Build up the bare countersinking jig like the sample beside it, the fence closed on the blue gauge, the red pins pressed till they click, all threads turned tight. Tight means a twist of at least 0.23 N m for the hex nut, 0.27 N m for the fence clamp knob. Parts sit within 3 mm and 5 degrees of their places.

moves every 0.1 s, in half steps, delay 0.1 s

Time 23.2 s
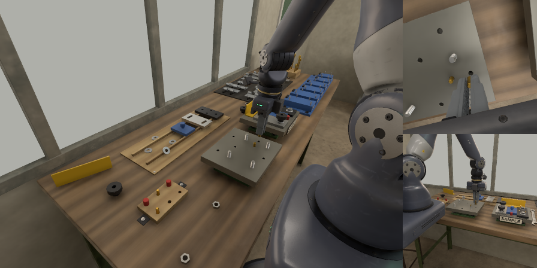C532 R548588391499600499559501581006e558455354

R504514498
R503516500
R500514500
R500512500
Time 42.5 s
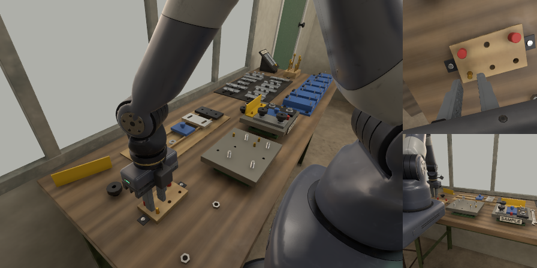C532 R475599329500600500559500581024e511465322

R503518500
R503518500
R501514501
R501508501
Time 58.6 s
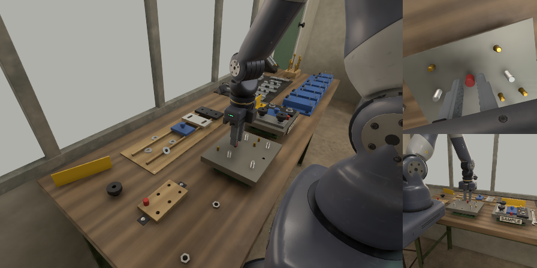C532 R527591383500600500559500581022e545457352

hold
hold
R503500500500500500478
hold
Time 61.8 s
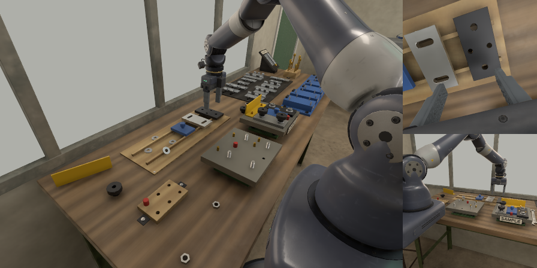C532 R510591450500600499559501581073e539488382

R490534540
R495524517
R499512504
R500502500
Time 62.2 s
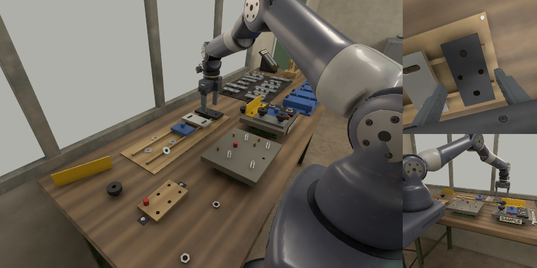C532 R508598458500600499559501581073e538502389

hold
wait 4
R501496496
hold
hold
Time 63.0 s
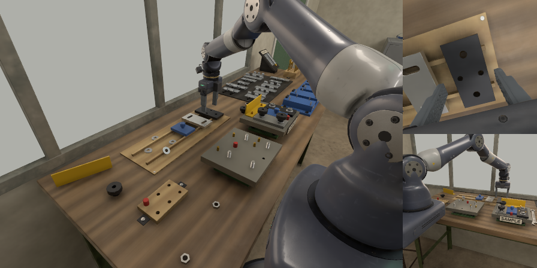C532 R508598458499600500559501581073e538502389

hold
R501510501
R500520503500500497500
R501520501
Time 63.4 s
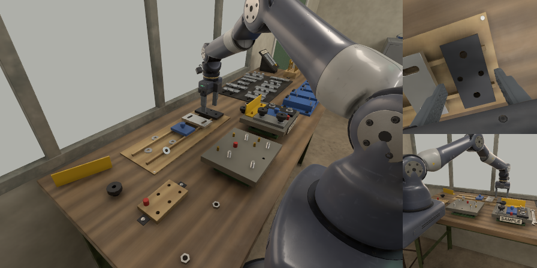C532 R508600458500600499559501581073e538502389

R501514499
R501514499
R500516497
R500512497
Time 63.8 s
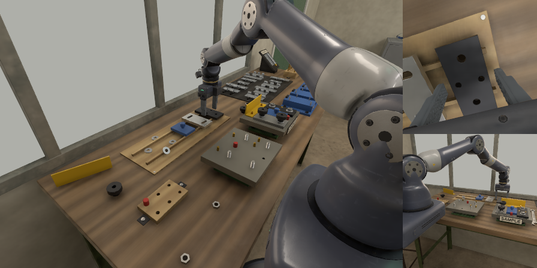C532 R508604459501600499559500581073e537506390

R501506499
hold
hold
R501498499500500500460
R501500499500498500460
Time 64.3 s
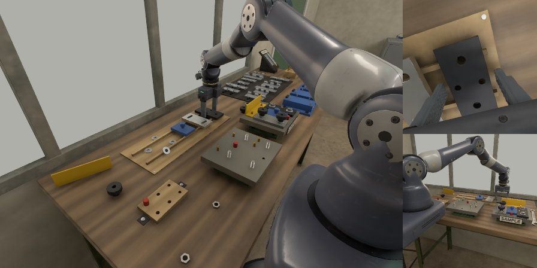C532 R508605459501600499559500581073e537507390

R500500497501498501460
R500498497501500501460
R501496499500500500460
R501496499500500500490
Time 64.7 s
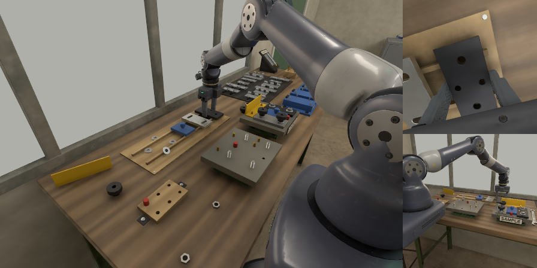C532 R508605459500600500559500581058e537507390

R501496499500500500490
R501496499500500500490
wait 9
R501474496
R505452489
R516432468
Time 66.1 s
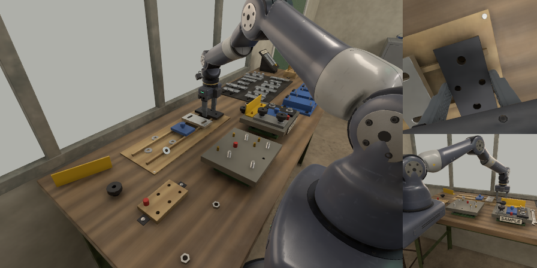C532 R509604458500600499558500581058e537506390

R528424447
R538432428
R543448417
R546462411
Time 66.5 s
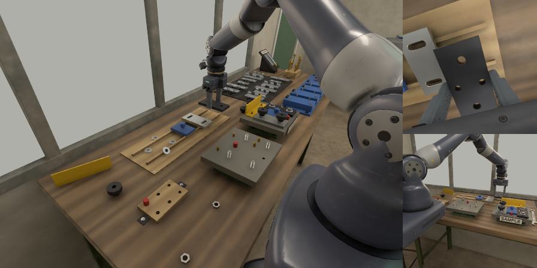C532 R514590448500600500558500581058e541487382

R546468411
R546476408
R547480407
R547484407
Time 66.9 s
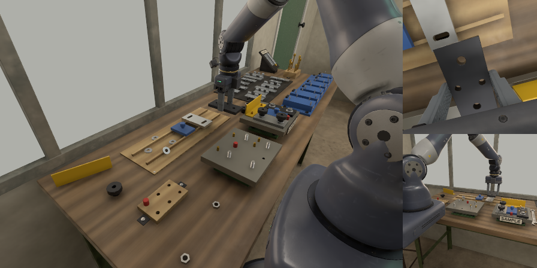C532 R524585429500600500558500581058e547470370

R547488407
R547492407
R549496408
R549502408
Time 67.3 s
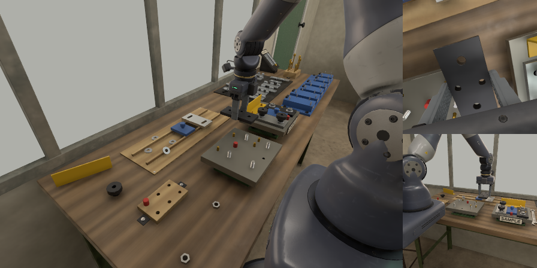C532 R534583409500600500558500581058e552459359

R546506411
R536510430
R526514453
R512512476
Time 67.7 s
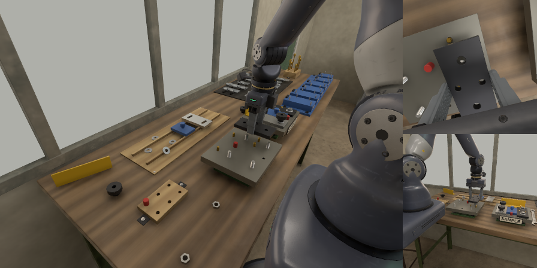C532 R544585391500600500558500581058e557453351

R503508491
hold
R500498500
R501496501500502500500
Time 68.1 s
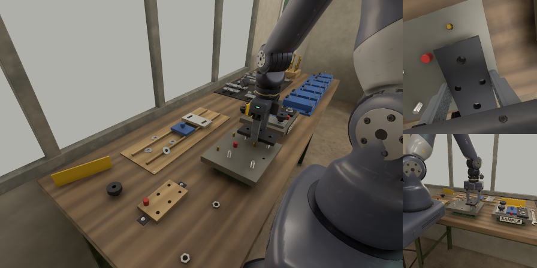C532 R545588388500600500558500581058e557454352

hold
R500496500
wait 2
R500498500
hold
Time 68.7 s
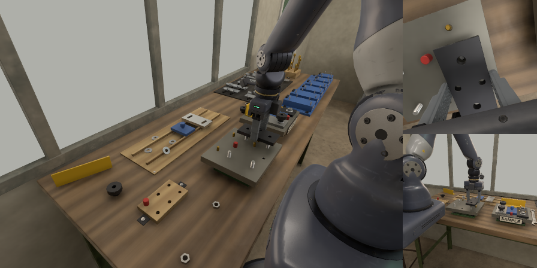C532 R545588388500600500559500581058e556454352

hold
hold
R501502499500498500500
R500506497
R500508497
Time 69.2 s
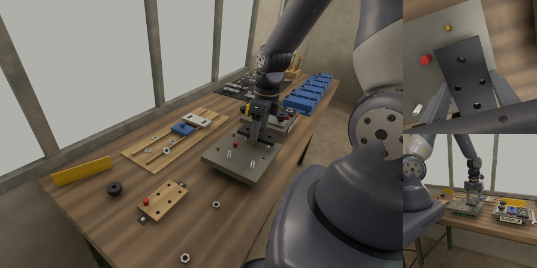C532 R545588388500600500559500581058e556454353

R501510499
R501512499
R500512500
R500514500
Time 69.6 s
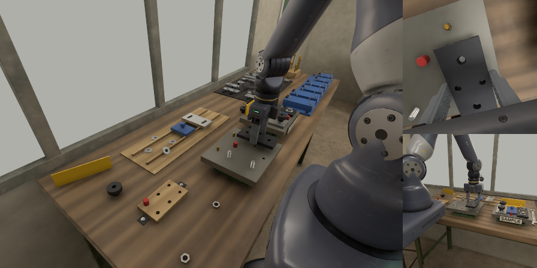C532 R545591388500600500558500581058e555456356

R500514500
R500516497
R500512497
R500506497
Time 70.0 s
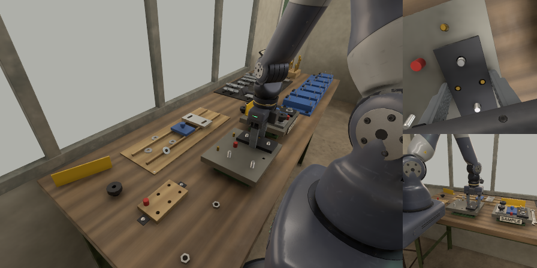C532 R545595388501600500559500581058e554458359

hold
hold
R500504497500500500510
R500504497500500500509
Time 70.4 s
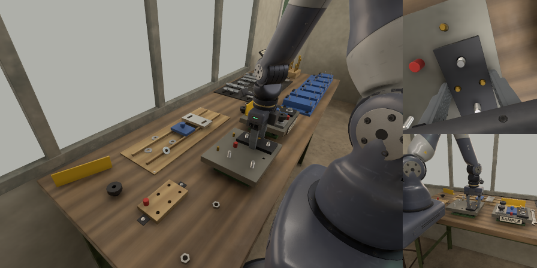C532 R545596388500600500558500581058e554459360

hold
hold
R500490500
R500466500
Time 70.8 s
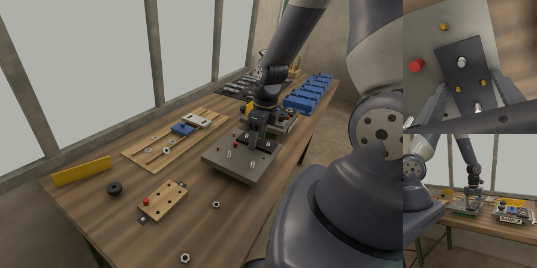C532 R545596388500600499558500581067e554459360

R479452505
R441454513
R411468521500500500474
R397486524
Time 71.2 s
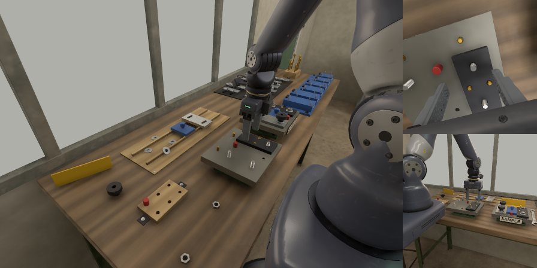C532 R537587390501600500558500581066e553455353

R396500525
R393506525
R393510525
R394516524
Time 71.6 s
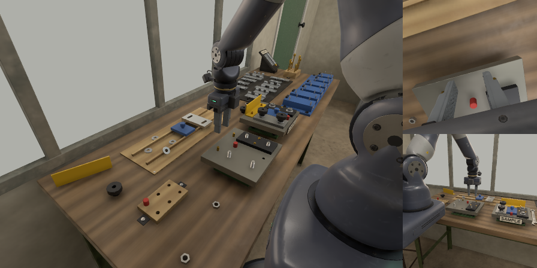C532 R514587395501600500558500581041e542459354

R397520524
R396522525500500503500
R399528525
R403534524
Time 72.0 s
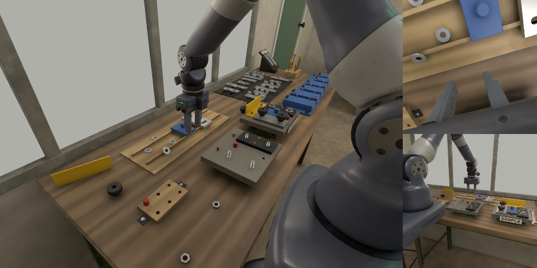C532 R491592401501600500559500581041e528468358

R417540518
R442542511
R470534508
R489520503
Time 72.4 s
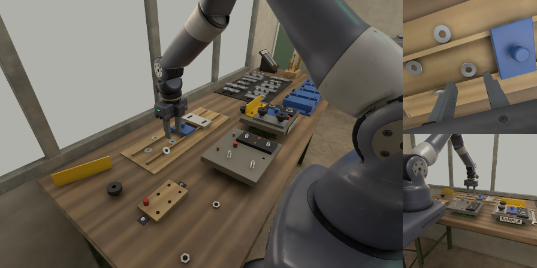C532 R475600404501600499558500581041e517481362

R500506500
R503500500
hold
hold
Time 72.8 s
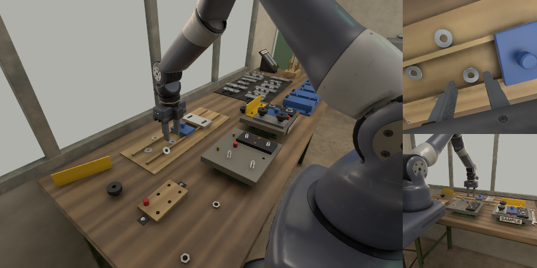C532 R474602404500600500558500581041e516483363

hold
hold
hold
R503498500
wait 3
R503510500
R503524500
R503526500
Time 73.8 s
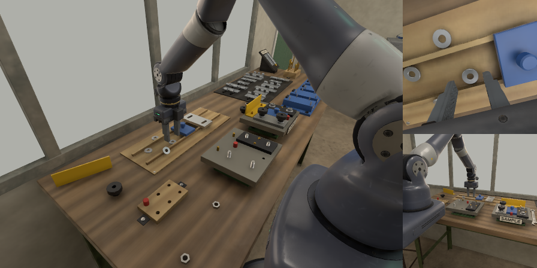C532 R474604405500600500558500581041e516484364

R503520500
R503516500
R501512499
hold
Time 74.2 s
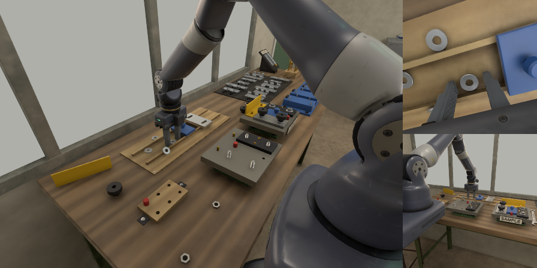C532 R474608405500600500559500581041e514487365

hold
R501504499499500501460
hold
hold
hold
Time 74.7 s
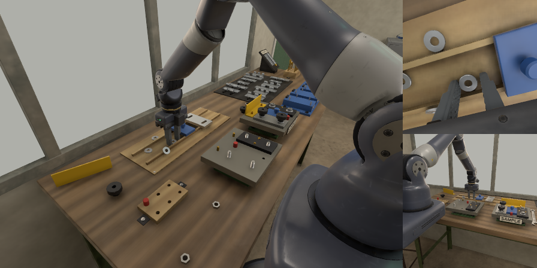C532 R475608405500600500559500581027e515487366

hold
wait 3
R499496499
R497488500
R500468500500500500500
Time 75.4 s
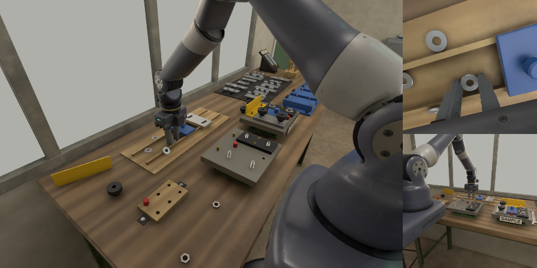C532 R474608405500600499559501581025e514487365

R511452497
R542444488
R572446480
R588452474
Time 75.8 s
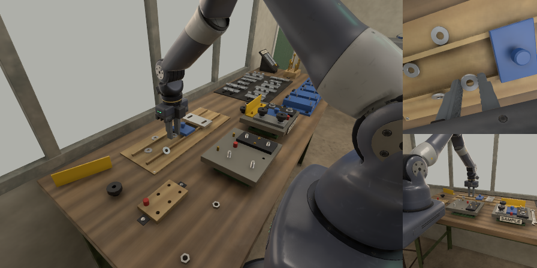C532 R478600404500600500559501581025e518480363

R596460472
R597466471
R600470471
R600472471
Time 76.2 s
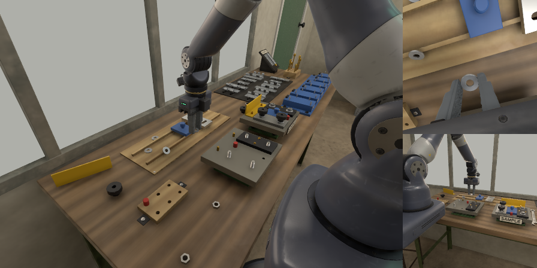C532 R498591398499600500559501581025e531466358

R600476471
R600478471
R600482471
R603484471
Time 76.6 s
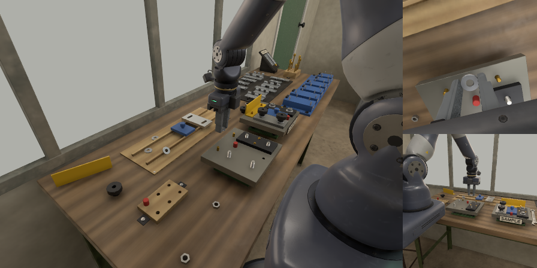C532 R519586392499600499559501581025e544457352

R603488471
R600494471
R596502472
R576514478
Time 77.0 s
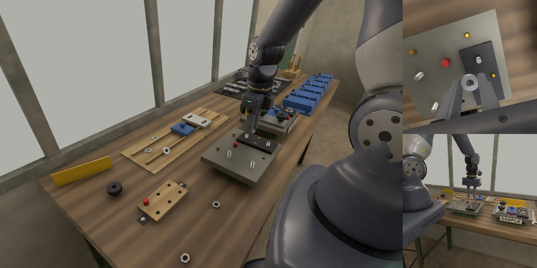C532 R541583386499600499558501581025e556451347

R551524485
R524522492
R507512498
hold
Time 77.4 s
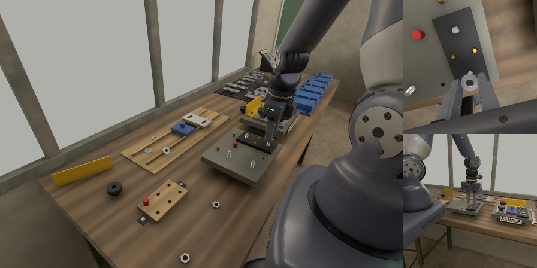C532 R553587382499600499559501581025e561452349

hold
R500500500
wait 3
R500500500
hold
R499500499
hold
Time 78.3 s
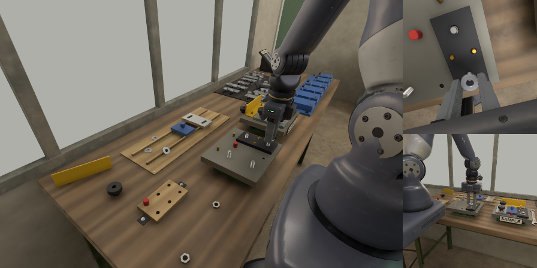C532 R553588382500600499559501581025e561452350

R500500500
hold
R500502500
R501506499
R501510499
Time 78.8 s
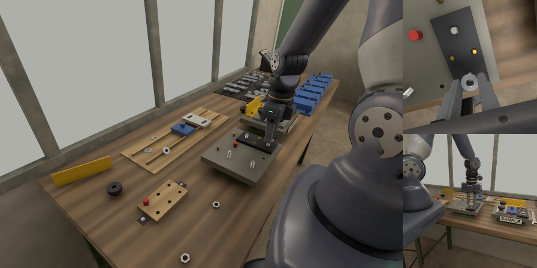C532 R553588382500600499559501581025e561452351

R500512500
R500514500
R500512500
R501510499
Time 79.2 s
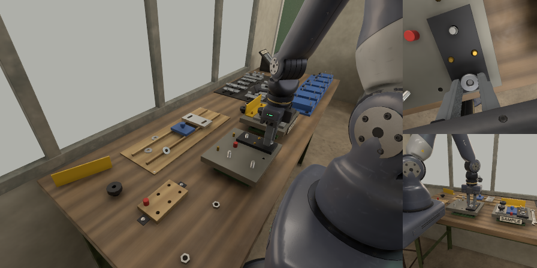C532 R553591382500600499559501581025e560454353

R501512499
R500510500
hold
hold
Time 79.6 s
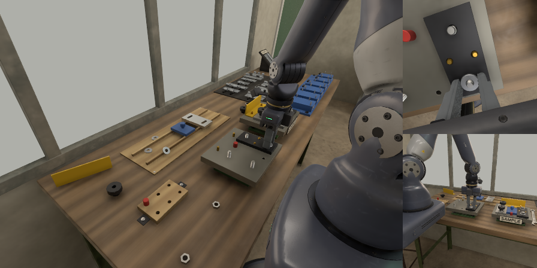C532 R553593382500600499559501581025e559455356

hold
R501498499500500500511
hold
hold
R500500500
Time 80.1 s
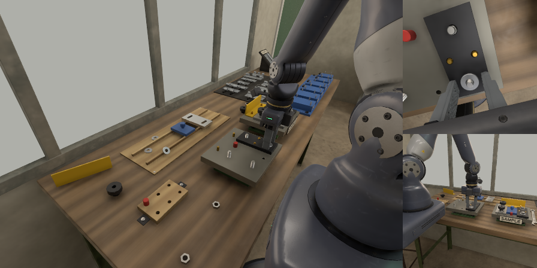C532 R553593382500600499559501581036e560455356

R497490500
R494468500
R473458502
R438462504
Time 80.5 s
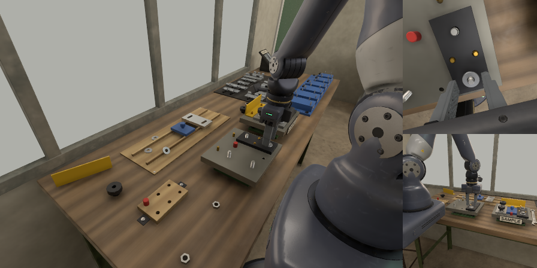C532 R552589383500600499559501581036e560454353

R410474508500500500505
R398486508
R397496507
R396500508
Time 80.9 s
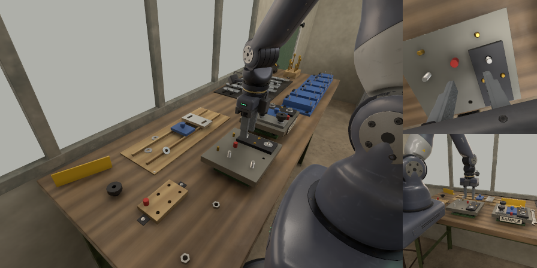C532 R533584384500600500559500581041e552452347

R396504508
R398508508
R398510508
R397512510
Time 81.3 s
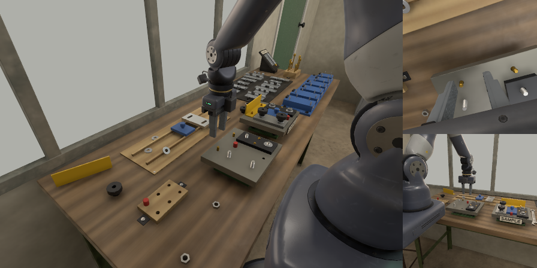C532 R510585386500600500559500581041e541456349

R398516508
R398520508
R401524508
R403528507
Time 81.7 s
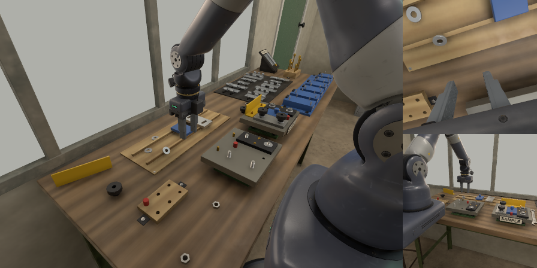C532 R487589388500600499559500581041e528464351

R418532505
R446536504
R473530502
R490518502
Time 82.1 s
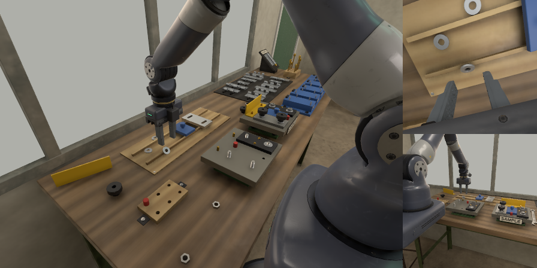C532 R472596389500600499559500581041e516474353

R500506500
hold
R503500500
hold
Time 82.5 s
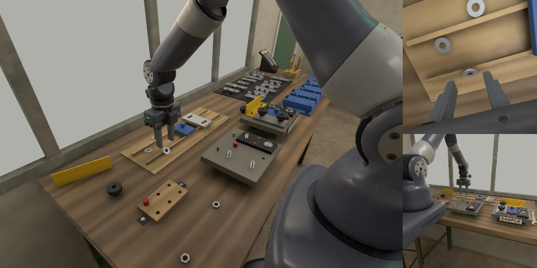C532 R471598389500600499559500581041e515476354

hold
R501498499
hold
R503498497
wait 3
R483502515500500500473
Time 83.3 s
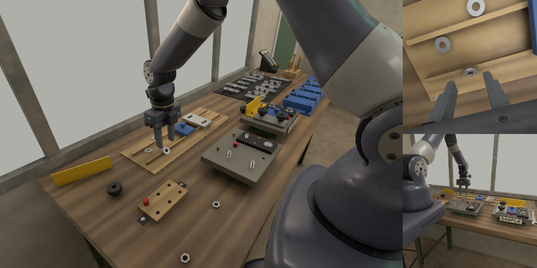C532 R471598388500600500559500581041e515476354

R470510526
R476522519
R493528507
R500526500
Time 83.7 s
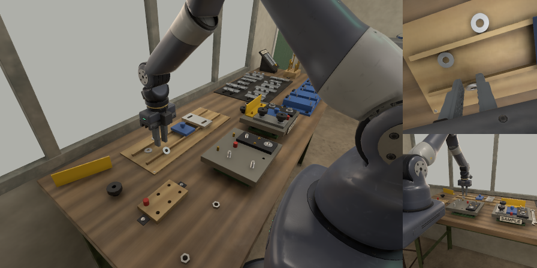C532 R466602392500600499559500581016e512481356

R504520498
R508510494
R514502491
R517498488
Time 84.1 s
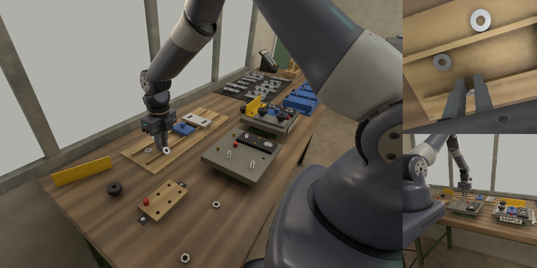C532 R467605391500600499559500581014e510483357

R515498490
R513496493
R508494494500500500527
R510486493
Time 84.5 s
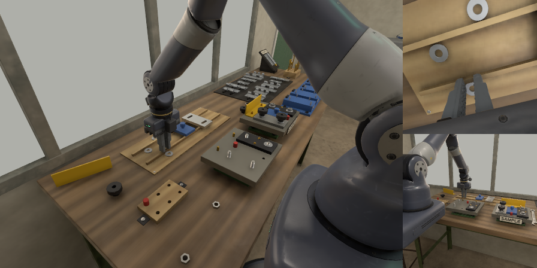C532 R470605390500600500559500581014e512481357

R515480490
R517482488
R515492490
R508496494
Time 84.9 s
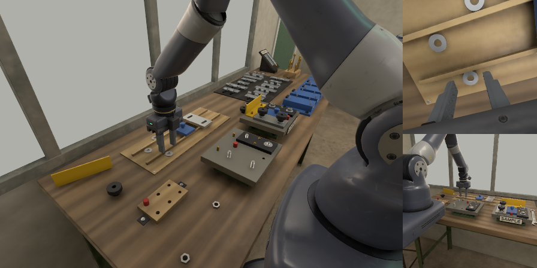C532 R473602388500600500559500581041e514478355

R506498497
hold
hold
R500510500
R501520499
